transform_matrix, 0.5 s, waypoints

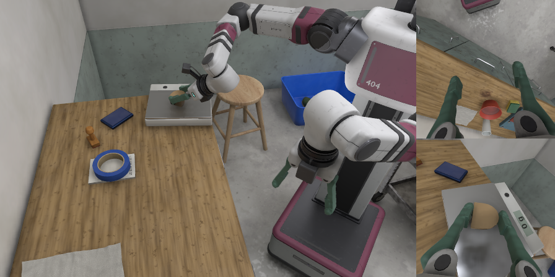R 289 -586 80, 8 -81 -58, -99 -10 0, 48. L 524 -62 200, 0 0 -100, 0 100 0, 100. Camera 972 12 756, -59 -41 -70, -58 82 0
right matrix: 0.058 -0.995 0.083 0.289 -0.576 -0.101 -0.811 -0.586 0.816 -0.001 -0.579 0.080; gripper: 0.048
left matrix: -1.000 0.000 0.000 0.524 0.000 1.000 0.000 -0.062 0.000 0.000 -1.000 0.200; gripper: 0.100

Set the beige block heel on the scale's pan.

right matrix: 0.050 -0.996 0.071 0.286 -0.574 -0.087 -0.814 -0.587 0.817 0.000 -0.576 0.071; gripper: 0.033
left matrix: -1.000 0.000 0.000 0.524 0.000 1.000 0.000 -0.061 0.000 0.000 -1.000 0.200
